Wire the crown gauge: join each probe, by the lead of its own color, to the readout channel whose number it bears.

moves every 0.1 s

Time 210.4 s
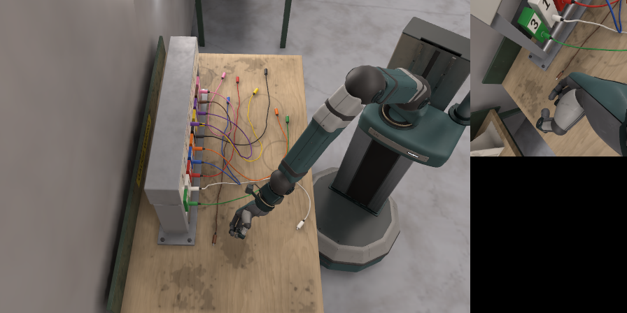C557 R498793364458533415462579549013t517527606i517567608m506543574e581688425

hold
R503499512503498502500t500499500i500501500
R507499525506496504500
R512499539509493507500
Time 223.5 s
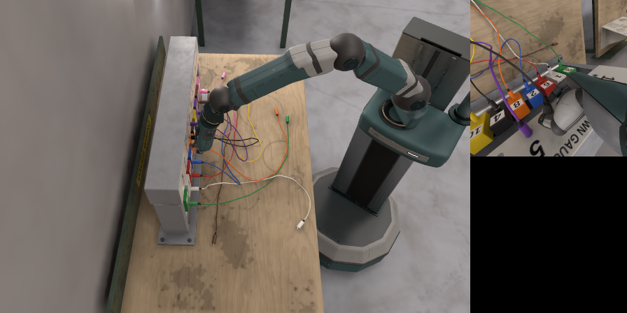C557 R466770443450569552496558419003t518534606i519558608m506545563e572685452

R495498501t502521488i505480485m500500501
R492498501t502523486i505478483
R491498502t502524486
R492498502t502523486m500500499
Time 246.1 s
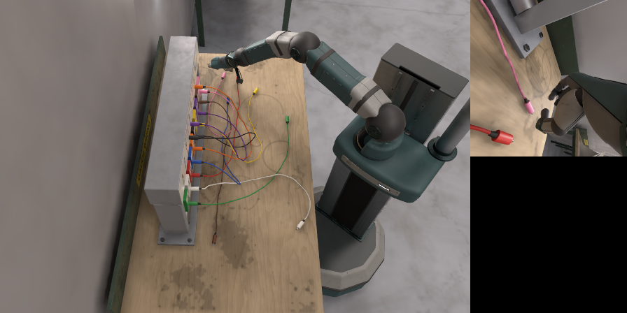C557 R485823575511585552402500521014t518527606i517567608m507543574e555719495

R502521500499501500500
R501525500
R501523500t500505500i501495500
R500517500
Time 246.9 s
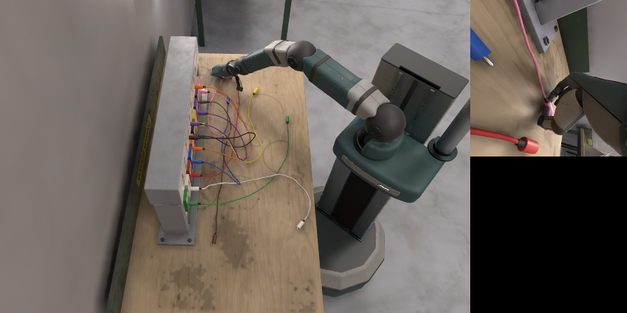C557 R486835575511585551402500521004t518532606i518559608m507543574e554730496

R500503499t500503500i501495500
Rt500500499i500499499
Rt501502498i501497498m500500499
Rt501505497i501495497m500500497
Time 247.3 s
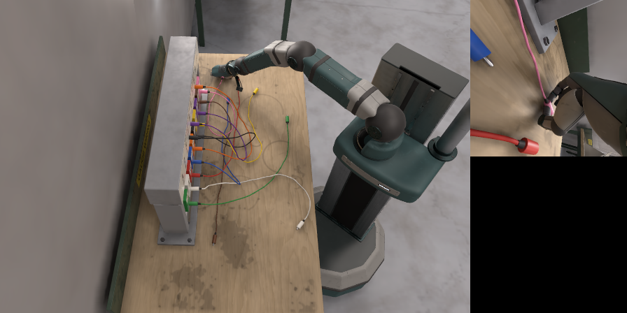C557 R485835575511585551402500521003t518533606i519558607m507543573e554730496

R501503500
Rt500505498i501494498m500500497
Rm500500497
R501502500t500506497i501492497m500500497
R501499500t501509495i502490495m500500497
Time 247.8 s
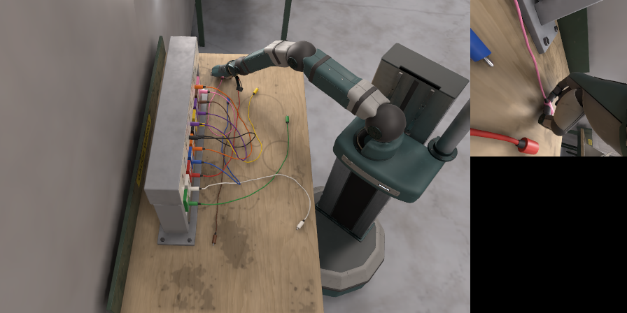C557 R486835575511585551402500521002t518534606i518558607m507543569e554730496

R501495500t501510495i502489495m500500497
R501489500t501509495i502490495m500500497
R501482499501498499500t501505498i501493497m500500497
R503475495502495496500t500504498i501494497
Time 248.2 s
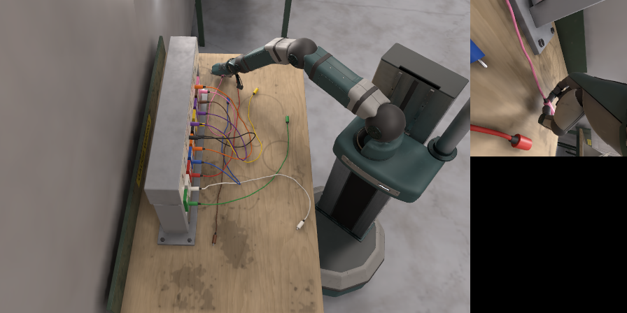C557 R486832574511585551402500521002t518534606i519557608m507543566e554726496

R506469489503492493500m500501498
R511462481503490490500t500505497
R514459475504488489500t500506497i501493497m500501499
R515460470504486488500t501508496i502492496m500501499
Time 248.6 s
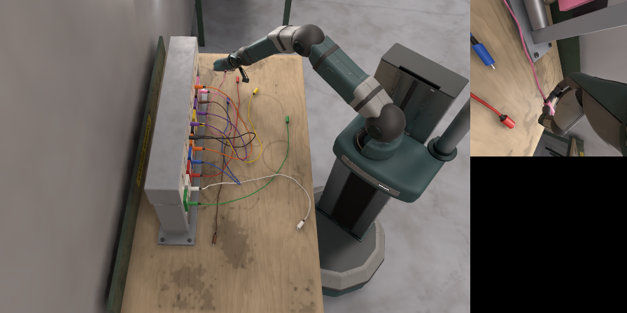C557 R490815567514580558401512507002t518534606i518557608m507544563e556708491

R515462467504485488500t501509496i502491495
R515464465504485489500t501510495i502490494
R516466464504485489500t501511494i502489493
R515469463503485489500
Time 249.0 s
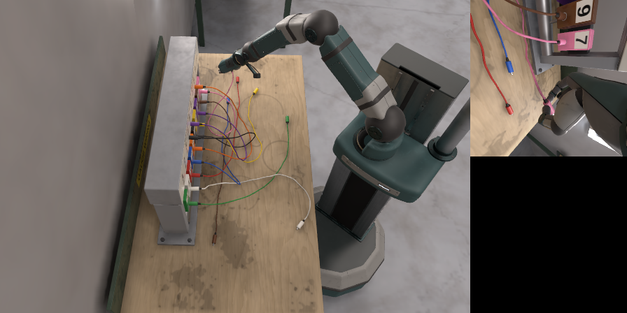C557 R496800553513574566405528487002t518534606i521557608m507545562e561688482

R513471462503485490500
R512474462503485490500
R511476461503484490500
R509477462504484491500
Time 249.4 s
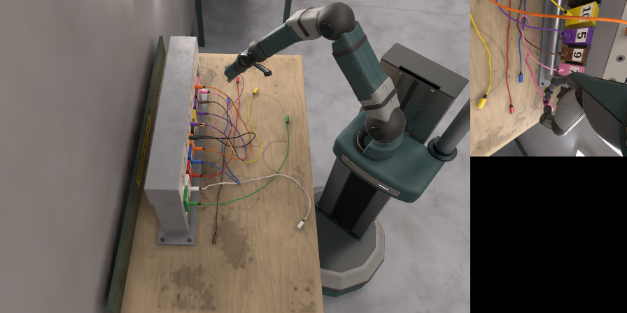C557 R501788537507569572415542468000t516535605i526556608m507545562e568675471

R508479462504484492500
R506481462503483492500t504509496i495489493
R505483462503483492500
R503484463503483492500
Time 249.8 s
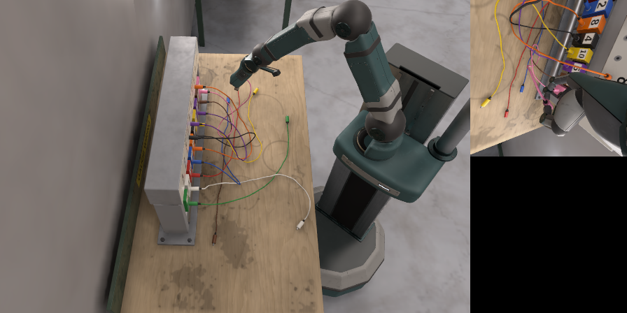C557 R504780521496564577430553452000t517535605i527555607m507545562e574666461

R501486464503483493500
R498488465503483493500
R497489466503483493500t505508497
R494490466503483494500t505509496i494489493
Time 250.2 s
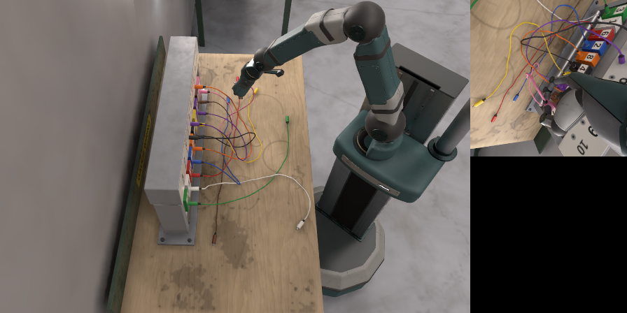C557 R503774507483561577450562439000t517535605i527555607m507545562e579661453

R491492467503483495500t504506497i493493495
R488494469503483494500t502503499i494495497
R484494471503482494500
R479495473504482495500t500505497
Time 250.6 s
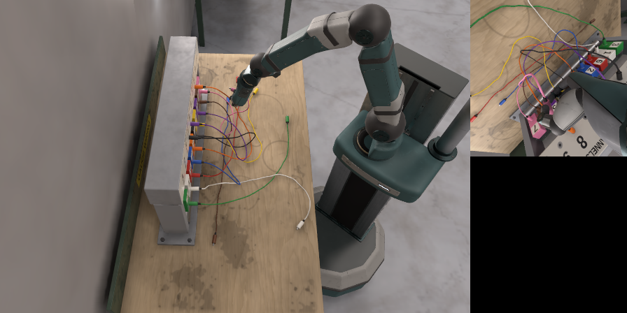C557 R498771494468560574473569433003t520534607i518557608m507545562e580660448

R474497476504483495500t499507496i501494497
R468498481504483495500t500508495i502493496
R463499486504483495500t500509495i502492495
R466499492503486495500t500510495i502490495
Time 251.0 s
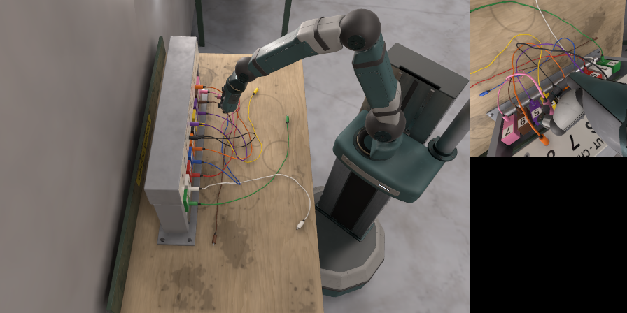C557 R487770486456558568492573432003t520534606i519557608m507545562e573663447

R471499496502491497500t500511494i501489494
R478499499501495499500
R484500500
R492500500500499500500t500509495i502491495
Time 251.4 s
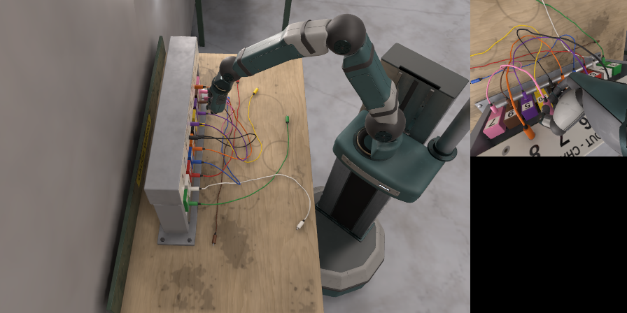C557 R475770485451559564504575434003t520534606i518557608m507545562e567667448

Rt500506497i501494497
Rt500505498i501495498
hold
hold
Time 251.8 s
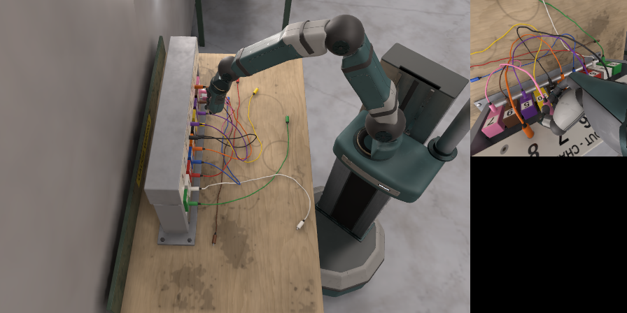C557 R474770485450559564504575434003t520533607i518557608m507545562e566667448

R498500500498502496500
R496500500496504492500
R495500500495504490500
R495500500496504490500
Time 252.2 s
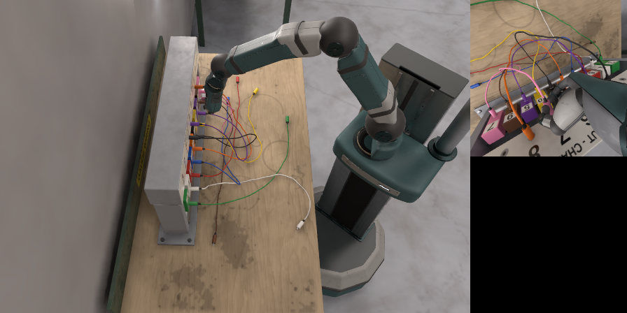C557 R473770485459566563508571430003t520533607i518557608m507545562e563670449

R493500501497503494500
R490500501499501498500
R490500500
R493500500
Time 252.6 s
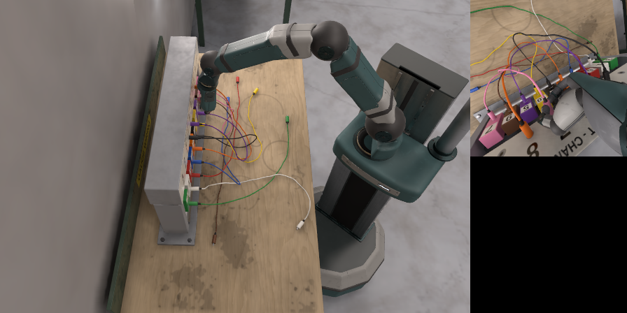C557 R470770485464570562510569429003t520533607i518557608m507545562e558673450

R495499500
R497500500t499505497
R497500500500499500500
R496500500
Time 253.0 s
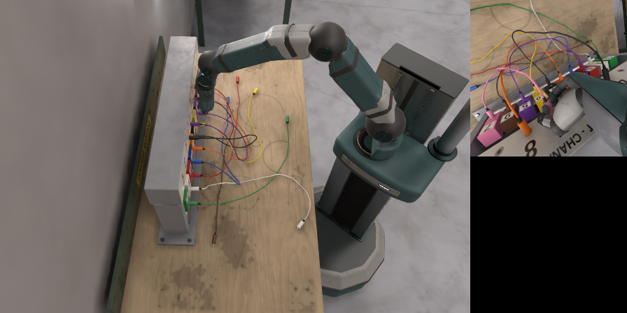C557 R468770485464570562511569429003t520533606i518557608m507545562e557674450

Rt499506497i501494497
Rt499507496i501493496
Rt499508496i502492496
Rt499510495i502491495
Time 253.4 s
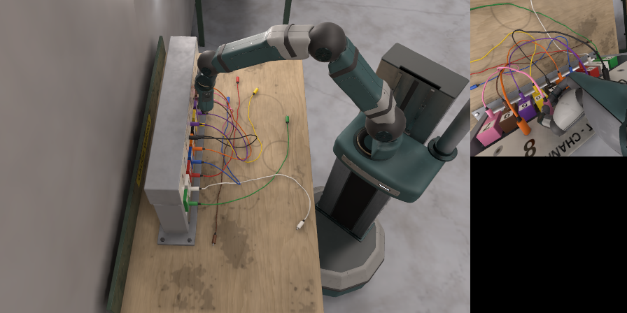C557 R468770485463569562511569429003t520533606i519557608m507545562e557674450

R498500501t499513493i502488493m500500501
R496499501t500520487i503481487
R494499501t501523485i503479485
R492499500t501524484i502479485
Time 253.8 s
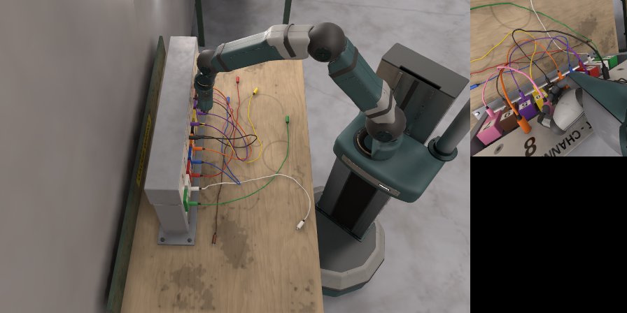C557 R467770485464570562511569429002t520534606i520557608m507545563e556675450

R490498501
R490496502m500500499
R492497502i505477483
R493497501
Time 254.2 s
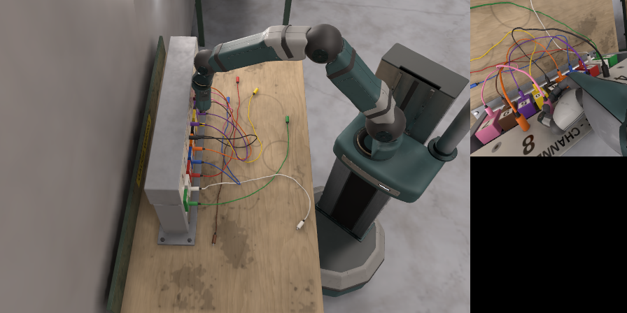C557 R466770485464570562511569429001t520535606i519557608m507545563e555676450

R492497501
R491497501
R491497500
hold
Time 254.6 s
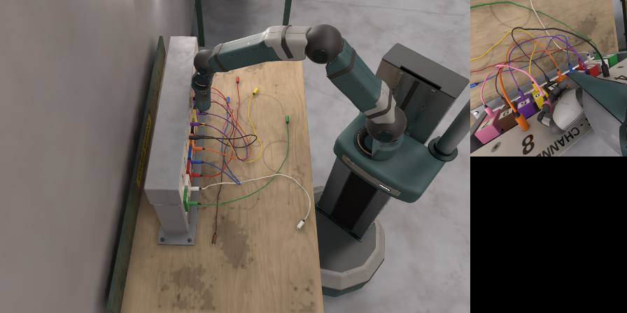C557 R466770485464570562511569428001t521535606i519557608m507545562e555676450

R491496501
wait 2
R497498501
R502500500500500500500
R503500500
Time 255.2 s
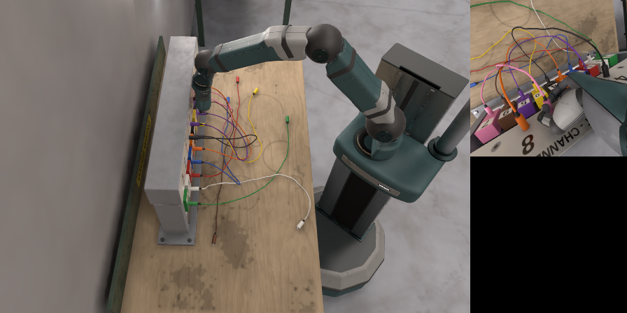C557 R466770485463570562511569429001t521535606i519557608m507545562e556676450

hold
Rt500520488i504480486
Rt500519488i504481487
Rt500515491i503484490
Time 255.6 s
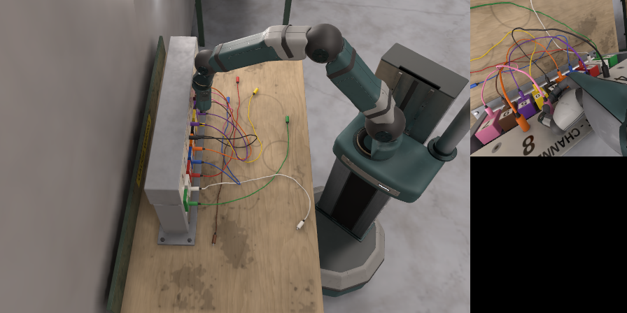C557 R466770485464570562511569429001t520535606i519557609m507545562e556676450

R500500500t500506497i501494497
R499500500t501499500i500501500
Rt500497500i499503500
R499500500t500495500i499505500
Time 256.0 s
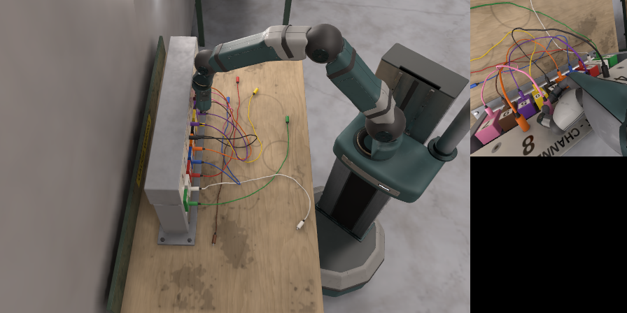C557 R466770485464570562511569429005t520532606i518560609m507545562e555676450

R500500499t498491501i499510499m500499505
R501499499t498493501i499508499m500498507
R503496497500499500500t498498500i500504499m500498508
R506493494m499500506
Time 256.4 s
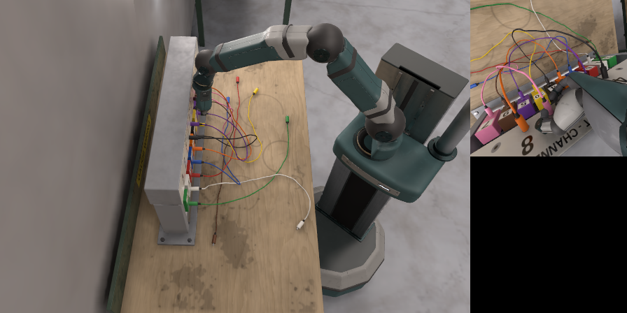C557 R466769485464570562512569429015t518525607i517568608m507543569e556675450

R510488489500500501500t499502499i500499500m499501505
R515484488500502502500
R525483495499508504500
R533486505498514505500t500499500i500501500
